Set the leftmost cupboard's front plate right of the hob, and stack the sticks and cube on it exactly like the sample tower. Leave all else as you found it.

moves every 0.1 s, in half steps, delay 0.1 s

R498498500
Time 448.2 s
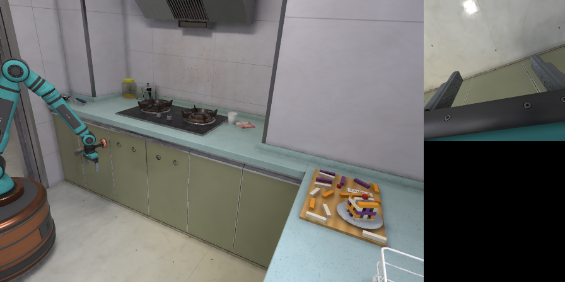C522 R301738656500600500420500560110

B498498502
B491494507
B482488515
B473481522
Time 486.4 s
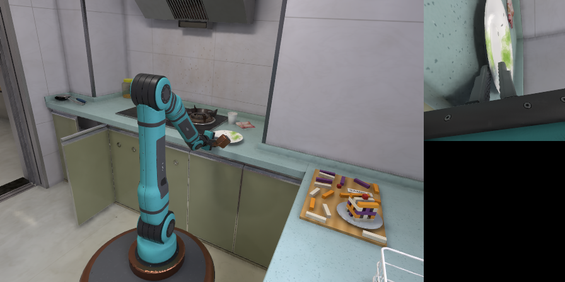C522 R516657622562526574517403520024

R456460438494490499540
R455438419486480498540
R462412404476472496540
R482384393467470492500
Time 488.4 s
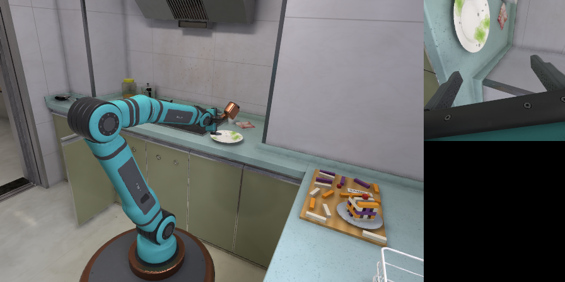C522 R515618590548540578497412547110

R517470473491500494500
R538442444481500491500
R564414410468502488500
R589394384458508487500
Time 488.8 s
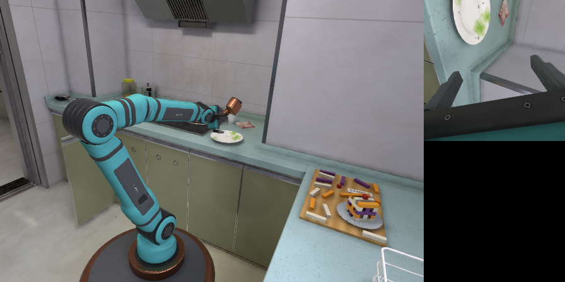C522 R520611583550544575493416554110

R606390372451512489500
R618398368448516493500
R627406366445520499500
R635416367444522505500
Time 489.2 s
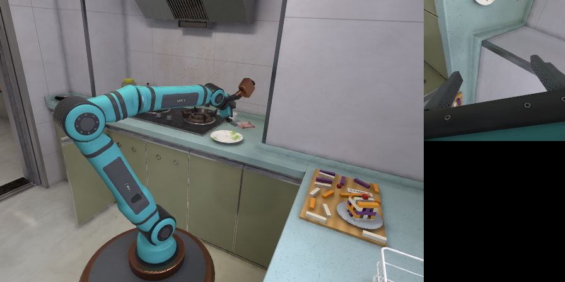C522 R537594563556560557494434575110

R641422366444524508500
R647430367445524513500
R653438368446526517500
R657446369448526521500
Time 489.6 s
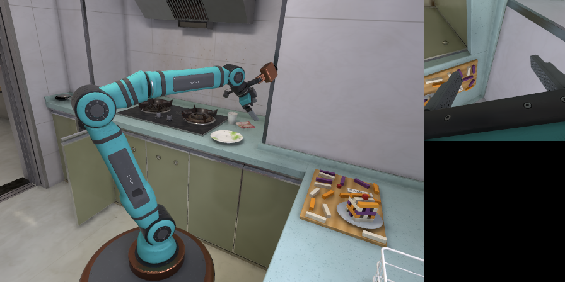C522 R559583543557576530507459591110

R660454374449528526500
R661464378450526528500
R653472389454526529500
R628480407463520524500
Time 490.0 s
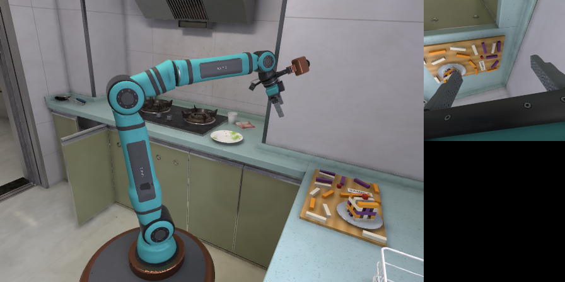C522 R584576524547588501524486596110

R595486433473516518500
R554490461
R523494482
hold
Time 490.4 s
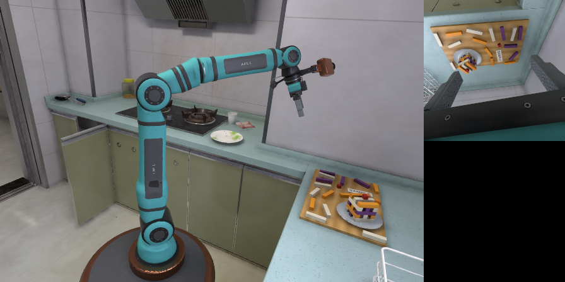C522 R596575515539591488531499595110

hold
hold
hold
R511512496501490504473
R528528491501476506500
